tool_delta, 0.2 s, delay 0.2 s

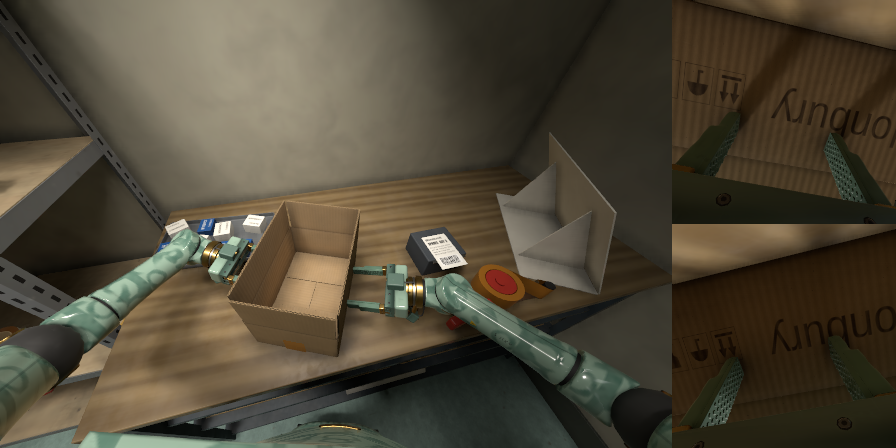R 47 492 277, -96 20 20, -20 1 -98, 80. L -174 485 319, 96 19 -20, 20 -2 98, 80. Base. Head 3 45. Camera 578, 0 71 71, 100 0 0

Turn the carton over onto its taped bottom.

R498501490500500500499 L499500493500500500490 B500500500
